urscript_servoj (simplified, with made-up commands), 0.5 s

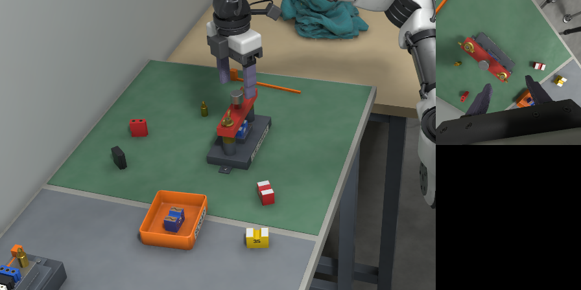R joints 69 116 -69 99 -59 104 -22, 672 -89 193, 0 1 -100, -87 49 0, 68. Torso joints 543. Base. Camera 167 994 932, 37 -71 -59, -91 -40 -8
servoj([1.2036, 2.0315, -1.2096, 1.7341, -1.0369, 1.8100, -0.3797])
rq_move(97)
set_torso([0.543])
set_base([0.000, 0.000, 0.0000])

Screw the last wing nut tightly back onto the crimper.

servoj([1.2483, 2.0610, -1.1406, 1.7442, -0.9828, 1.8548, -0.3708])
rq_move(92)
